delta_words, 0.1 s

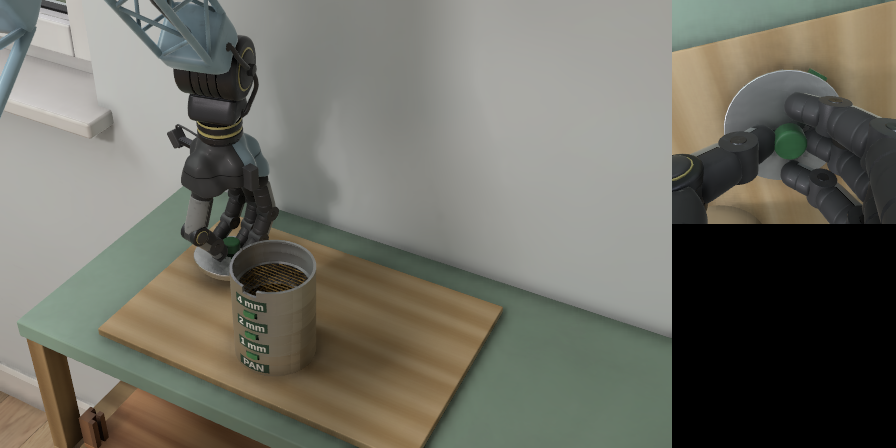R -142 766 1006, 0 100 0, 69 0 73, 19, tips 0 -18 174, 30 9 175, 0 25 179, -30 9 175. Camera 826, 1 59 81, 100 -2 0

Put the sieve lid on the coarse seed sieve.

R right 3 up 37 near 5 ccw 5 close 15t500513495i500500500m500481494r500500500
